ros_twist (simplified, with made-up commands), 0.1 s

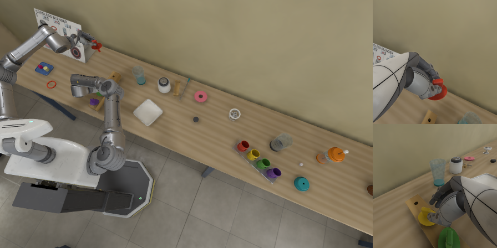R 680 110 116, 61 18 -77, 29 -96 0, 20, tips 16 32 134, 26 68 135, 7 69 135, -11 43 71. L 787 98 404, 30 -57 -76, -89 -46 0, 7, tips 17 -39 135, 26 -63 136, 6 -62 136, -11 -46 60. Base. Camera -32 -574 1365, 36 3 -93, 14 -99 2

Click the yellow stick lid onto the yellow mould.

right_twist: {linear: {x: 0.059, y: 0.016, z: -0.070}, angular: {x: 0.00, y: 0.00, z: 0.00}}
right_gripper: {position: 0.020}
right_thumb: {thumb_x: 0.000, thumb_y: 0.000, thumb_z: 0.000}
right_index: {index_x: 0.000, index_y: 0.000, index_z: 0.000}
right_middle: {middle_x: 0.000, middle_y: 0.000, middle_z: 0.000}
right_ring: {ring_x: 0.000, ring_y: 0.000, ring_z: 0.000}
left_twist: {linear: {x: 0.000, y: 0.000, z: 0.000}, angular: {x: 0.00, y: 0.00, z: 0.00}}
left_gripper: {position: 0.000}
left_thumb: {thumb_x: 0.000, thumb_y: 0.000, thumb_z: 0.000}
left_index: {index_x: 0.000, index_y: 0.000, index_z: 0.000}
left_middle: {middle_x: 0.000, middle_y: 0.000, middle_z: 0.000}
left_ring: {ring_x: 0.000, ring_y: 0.000, ring_z: 0.000}
cmd_vel: {linear: {x: 0.000, y: 0.000}, angular: {z: 0.00}}
